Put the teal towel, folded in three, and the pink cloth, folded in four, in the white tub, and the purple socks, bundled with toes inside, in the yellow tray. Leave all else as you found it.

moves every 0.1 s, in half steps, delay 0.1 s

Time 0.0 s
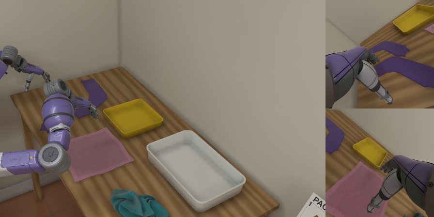C535 R419760595500600500578500563096t515488623i521606624m504606625r487607622e412744512 L353769671500600500422500437096t515512623i521394624m504394625r488393622e270758668

hold
R500496500 L500496500
R499486499e499492501 L500486500e507500498
R499472499e497482503 L499472499e511494497
R499460499e494472503 L499460499e513484495
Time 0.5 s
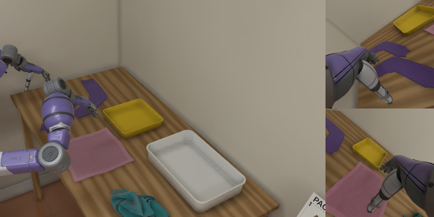C535 R419757595500600500578500563096t515488623i521606624m504606625r487607622e411742512 L353766670500600500422500437096t515512623i521394624m504394625r488393622e271758667

R500452500e493464505 L500452500e514476494
R500448500501500499500e494458503 L500450500e514470494
R500452500e493458502 L500452500501500499500e508468494
R500458500e494460500 L500458500e505468494
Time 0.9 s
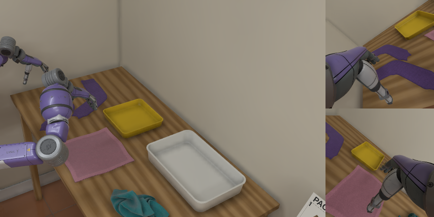C535 R419746595501600501578499563096t515488623i521606624m504606625r487607622e410733513 L353755670501600500422501437096t515512623i521394624m504394625r488393622e274751666

R500460500e494460500 L500460500e505466494
R500456500e494458500 L500456500e508464494
R500456500e496458502 L500456500e508464494
R500456500e496458502 L500454500e507462495
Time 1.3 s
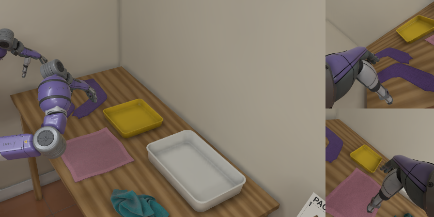C535 R419735595501600501578499563096t515488623i521606624m504606625r487607622e409724513 L353744670501600500422501437096t515512623i521394624m504394625r488393622e275744665

R500460500e494462500 L500460500e507466495
R500464500e496464502 L500464500e507470495
R500464500e494464500 L501464501e505468494
R500460500e494460500 L500460500e505466494
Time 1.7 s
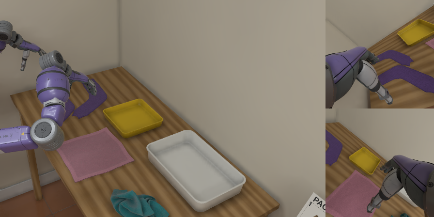C535 R419727595501600500578499563096t515488623i521606624m504606625r487607622e408716513 L353736671501600500422501437096t515512623i521394624m504394625r488393622e277737664

R501460501e494458500 L500460500e505466494
R501464501e494460500 L500464500e507468493
R501470501e494462497 L501470501e504472493
R500484500499500501500e497474497 L501484501499500501500e504482493
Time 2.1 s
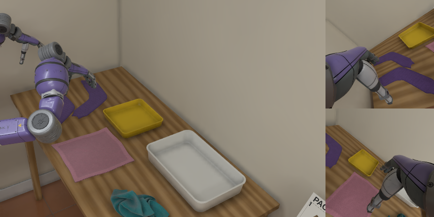C535 R419720595501600501578499563096t515488623i521606624m504606625r487607622e406707513 L353729671501600500422501437096t515512623i521394624m504394625r488393622e278730662

R500496500 Le504496496
R501500501
hold
hold
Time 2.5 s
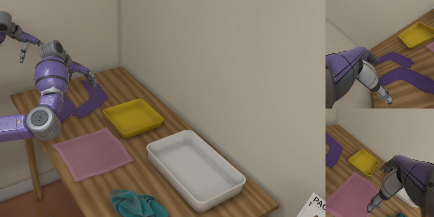C535 R420720596500600500578500563096t515488623i521606624m504606625r487607622e406706513 L353729671500600500422500437096t515512623i521394624m504394625r488393622e278729662

hold
L500500500
B500499500
B501496500
B501493499
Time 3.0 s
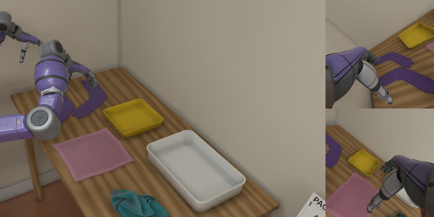C535 R420720595500600500578500563096t515488623i521606624m504606625r487607622e407706513 L353729671500600500422500437096t515512623i521394624m504394625r488393622e279729661

L503498497 B501490498
B501487498
B502484498
B502482498
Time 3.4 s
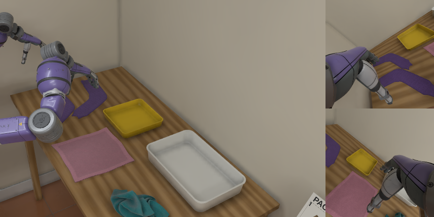C535 R423720591500600500578500563096t515488623i521606624m504606625r487607622e410706508 L357728667500600500422500437096t515512623i521394624m504394625r488393622e283729657

B503480498
B503477498
B503475497
B503473496
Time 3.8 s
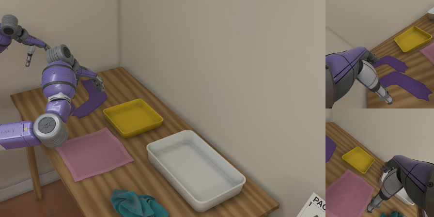C535 R430720584500600500578500562096t515488623i521606624m504606625r487607622e417706500 L365728660500600500422500438096t515512623i521394624m504394625r488393622e291729651

B504470496
B504468496
B504467496
B504466496
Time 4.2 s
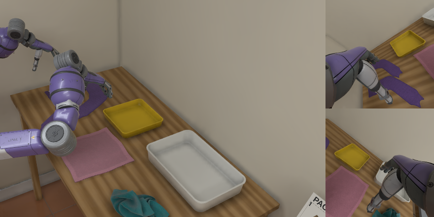C535 R441720573500600500579500561096t515488623i521606624m504606625r487607622e427706489 L376728649500600500421500439096t515512623i521394624m504394625r488393622e302729641

B504464496
B504463496
B505462496
B505461495
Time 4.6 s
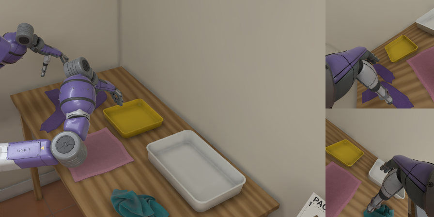C535 R452720560500600500580500560096t515488623i521606624m504606625r487607622e437706476 L389728637500600500420500440096t515512623i521394624m504394625r488393622e315729630

B505461495
B505460495
B505459495
B504459495
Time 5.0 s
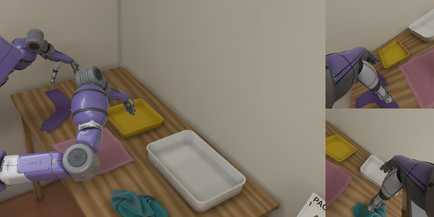C535 R465720546500600500581500559096t515488623i521606624m504606625r487607622e449706462 L403728624500600500419500441096t515512623i521394624m504394625r488393622e329729617

B504461495
B505461495
B505463496
B505463496
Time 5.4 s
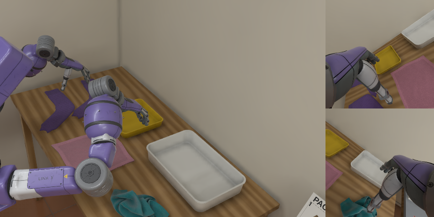C535 R477720530500600500582500558096t515488623i521606624m504606625r487607622e460706448 L416728610500600500418500442096t515512623i521394624m504394625r488393622e342729604

B504463496
B504464496
B504467496
B504468496
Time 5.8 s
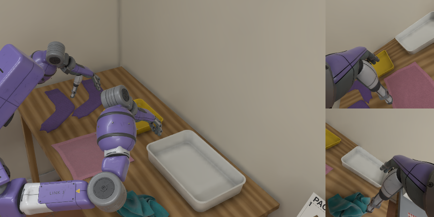C535 R489720517500600500582500557096t515488623i521606624m504606625r487607622e470706434 L429728597500600500418500443096t515512623i521394624m504394625r488393622e354729593

B504470496
B503472496
B503474497
B503476497
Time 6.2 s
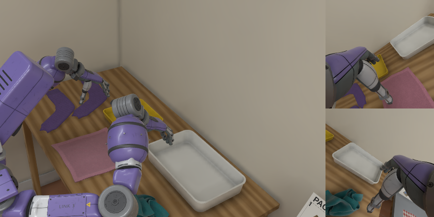C535 R498720506500600500583500556096t515488623i521606624m504606625r487607622e478706424 L439728586500600500417500444096t515512623i521394624m504394625r488393622e364729583

B503479498
B502481498
B502484498
B502486498
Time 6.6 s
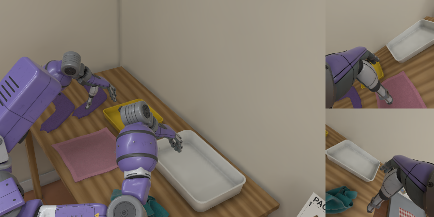C535 R504720498500600500583500555096t515488623i521606624m504606625r487607622e483706416 L445728579500600500417500445096t515512623i521394624m504394625r488393622e370729577

B501489499
B501492499
B501495499
hold
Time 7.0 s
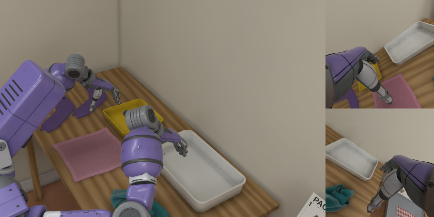C535 R507720494500600500584500555096t515488623i521606624m504606625r487607622e486706413 L449728575500600500416500445096t515512623i521394624m504394625r488393622e373729574

hold
hold
hold
hold
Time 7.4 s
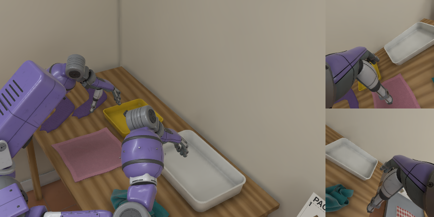C535 R507720494500600500584500555096t515488623i521606624m504606625r487607622e486706413 L449728575500600500416500445096t515512623i521394624m504394625r488393622e373729574

hold
E491488
E476469
E464453
E466456
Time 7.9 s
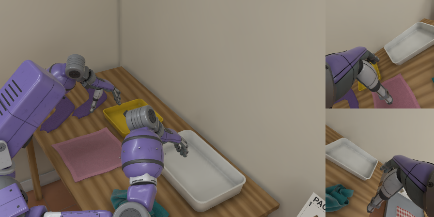C535 R507720494500600500584500555096t515488623i521606624m504606625r487607622e486706413 L449728575500600500416500445096t515512623i521394624m504394625r488393622e373729574

hold
hold
hold
hold
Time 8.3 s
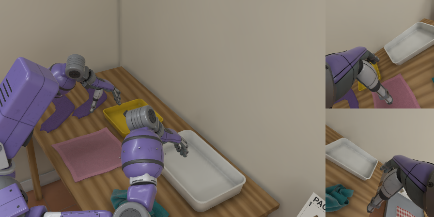C535 R507720494500600500584500555096t515488623i521606624m504606625r487607622e486706413 L449728575500600500416500445096t515512623i521394624m504394625r488393622e373729574

hold
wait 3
R496502503504500502500
R492504507506502506500
R488506510510504510500
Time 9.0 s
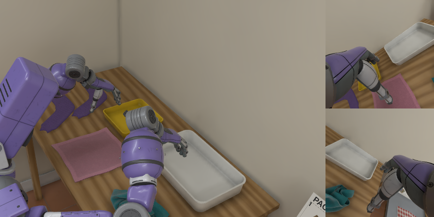C535 R506720494498600502584500554096t515488623i521606624m504606625r487607622e486707413 L449728575500600500416500445096t515512623i521394624m504394625r488393622e373729574

R483508516515506515500e500502496
R476510519516506520500e500504496
R470508522521508525500e500506491
R466510525524512531500e500512487
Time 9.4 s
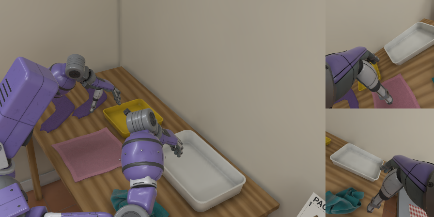C535 R500722500482597518587507549096t515488623i521606624m504606625r487607622e486708412 L449728575500600500416500445096t515512623i521394624m504394625r488393622e373729574

R461506527528514537500e501518489
R455504528529516543500e500516487
R448502529530520550500e500516484
R444494529531522557500e500518484
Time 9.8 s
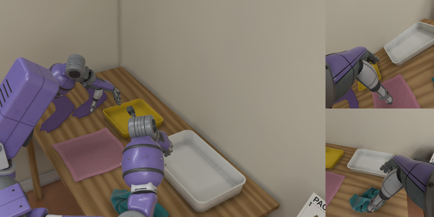C535 R490722506459582539587524542096t515488623i521606624m504606625r487607622e486711409 L449728575500600500416500445096t515512623i521394624m504394625r488393622e373729574

R443490526530524563500e499518481
R445484523528526571500e499522481
R446476521525530581500e498524478
R448472517521530588500e497520480
